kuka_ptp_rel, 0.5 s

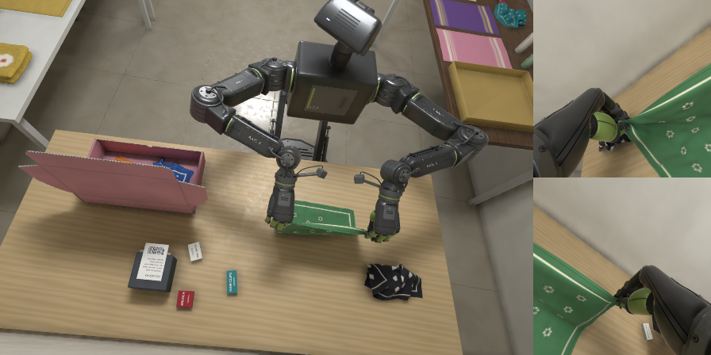R joints 111 40 -103 108 58 -69 76, 568 -141 194, 22 -1 -97, 97 -1 22, 0, tips 13 45 124, 22 50 126, 3 52 126, -13 47 122, -28 49 109. L joints 105 42 -96 107 56 -72 71, 571 143 191, 21 0 -98, -98 1 -21, 0, tips 14 -41 124, 22 -50 126, 4 -49 126, -13 -47 121, -28 -49 110. Torso joints 328. Base. Camera 835 -256 1082, -43 5 -90, -8 99 10

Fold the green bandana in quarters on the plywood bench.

R: PTP_REL {A1 4.50, A2 -3.75, A3 2.21, A4 -10.85, A5 4.88, A6 1.23, A7 -8.09}
R: GRIP(0.3)
L: PTP_REL {A1 4.90, A2 -4.11, A3 2.15, A4 -11.14, A5 4.58, A6 1.43, A7 -8.02}
